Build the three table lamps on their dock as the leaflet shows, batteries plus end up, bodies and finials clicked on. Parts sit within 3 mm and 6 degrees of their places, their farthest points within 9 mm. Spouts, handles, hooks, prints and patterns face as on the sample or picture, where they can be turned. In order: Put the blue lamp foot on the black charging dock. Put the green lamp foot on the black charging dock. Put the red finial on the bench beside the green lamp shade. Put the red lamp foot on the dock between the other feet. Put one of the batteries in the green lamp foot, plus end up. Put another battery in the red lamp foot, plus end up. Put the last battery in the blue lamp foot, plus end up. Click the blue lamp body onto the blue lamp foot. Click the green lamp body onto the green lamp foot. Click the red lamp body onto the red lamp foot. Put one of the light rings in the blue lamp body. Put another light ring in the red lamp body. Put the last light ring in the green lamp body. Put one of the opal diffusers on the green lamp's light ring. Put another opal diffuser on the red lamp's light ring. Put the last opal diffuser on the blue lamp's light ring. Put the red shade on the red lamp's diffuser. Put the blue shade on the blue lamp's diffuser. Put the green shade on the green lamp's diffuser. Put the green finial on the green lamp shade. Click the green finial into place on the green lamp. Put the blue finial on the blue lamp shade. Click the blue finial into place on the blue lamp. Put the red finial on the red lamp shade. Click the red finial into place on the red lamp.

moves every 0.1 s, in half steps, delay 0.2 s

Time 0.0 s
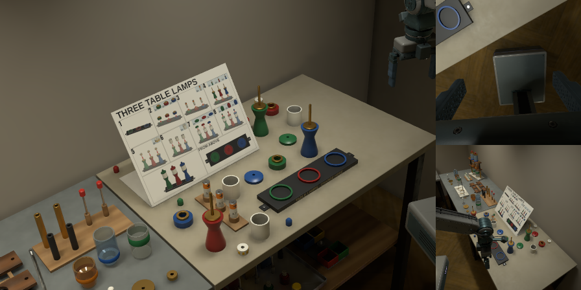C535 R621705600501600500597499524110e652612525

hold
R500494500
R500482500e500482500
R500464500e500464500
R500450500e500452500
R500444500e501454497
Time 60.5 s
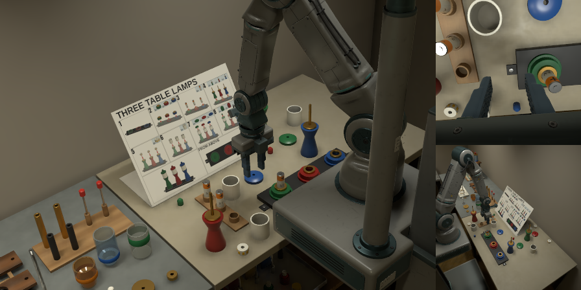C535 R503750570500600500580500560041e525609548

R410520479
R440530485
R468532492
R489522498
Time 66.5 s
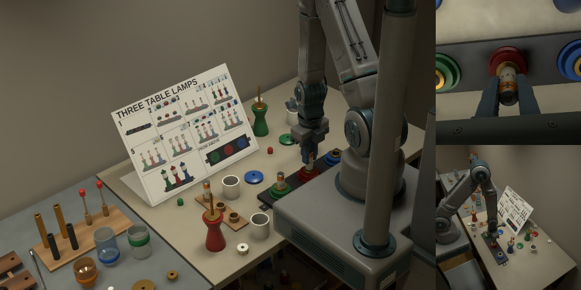C535 R551762593500600500580500560020e554616581

hold
R500510500
R500520500
R500524500
R500520500
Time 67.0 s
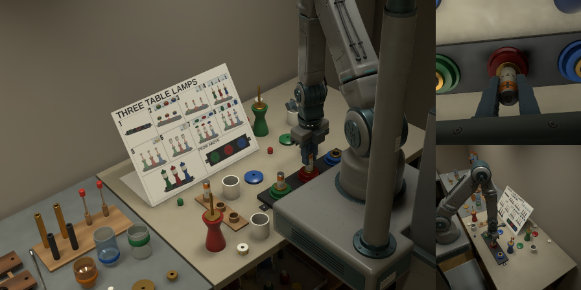C535 R551764593500600500580500560020e553618583

R500512500
R500506500501500502515
hold
hold
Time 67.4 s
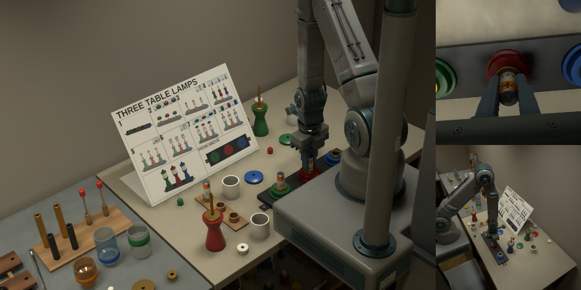C535 R551767593500600500580500560035e553620585

hold
R500500500
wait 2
R500482500
R500460500
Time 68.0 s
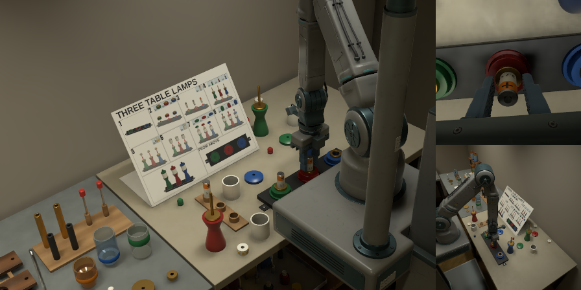C535 R551767593500600500580500560035e553620586

R497438499
R490428495499500498506
R463436492
R436452487500500500500
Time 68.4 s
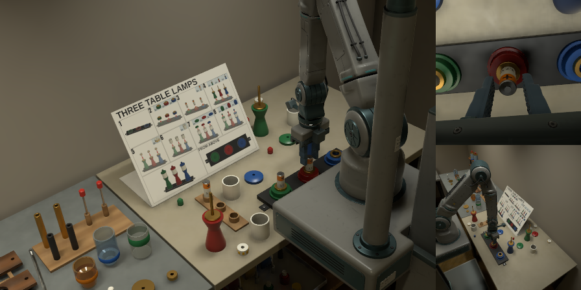C535 R550758593500600500580500560035e555611575

R411476483
R397492479
R392502477
R390506477
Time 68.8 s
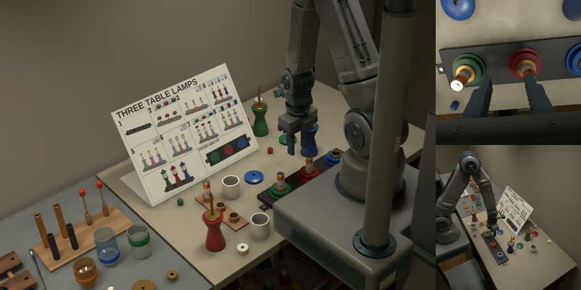C535 R537750590500600500580500560041e546607565

R391508475e425520467
R392510477
R390510477
R390510477
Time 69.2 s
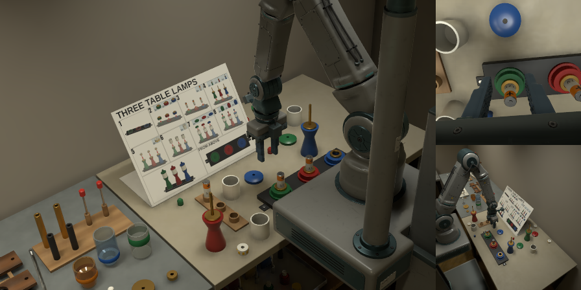C535 R514751585500600500580500560041e530611558

R390508477
R394508476498500501500
R401510478
R413512482
